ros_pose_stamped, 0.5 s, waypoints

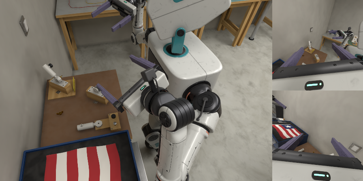R 297 -315 476, 86 48 -16, 50 -85 18, 128. L 339 117 530, 29 -92 -26, -88 -36 31, 128. Base. Camera 426 557 944, -21 -63 -74, -95 32 0
right_pose: {position: {x: 0.2967, y: -0.3152, z: 0.4756}, orientation: {x: -0.717, y: -0.257, z: -0.640, w: 0.103}}
right_gripper: {position: 0.1280}
left_pose: {position: {x: 0.3389, y: 0.1175, z: 0.5302}, orientation: {x: 0.707, y: -0.359, z: 0.424, w: 0.437}}
left_gripper: {position: 0.1280}
base: {forward: 0.0000, left: 0.0000, turn_left: 0.000}

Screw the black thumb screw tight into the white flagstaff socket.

right_pose: {position: {x: 0.2952, y: -0.3165, z: 0.4758}, orientation: {x: -0.717, y: -0.257, z: -0.640, w: 0.103}}
left_pose: {position: {x: 0.3395, y: 0.1163, z: 0.5302}, orientation: {x: 0.707, y: -0.360, z: 0.424, w: 0.437}}
base: {forward: 0.0000, left: 0.0000, turn_left: 0.037}
